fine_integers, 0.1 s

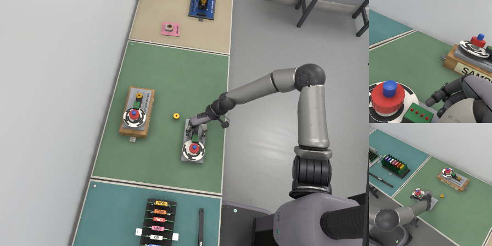R 428 -291 899, -5 50 -86, 100 9 -1, 25, tips 12 13 104, 13 65 106, 5 37 62, -8 34 55. Base. Camera 475 132 1894, 1 -43 -90, -98 -20 9
42760,-29087,89944,-18282,-19920,-4910,2523,1231,1318,10449,1251,6531,10551,509,3669,6227,-832,3370,5517,0,0,0

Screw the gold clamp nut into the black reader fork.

43320,-30621,92190,-18618,-19849,-4828,2496,1244,1329,10454,1251,6527,10549,530,3671,6223,-832,3363,5513,-1,-20,0
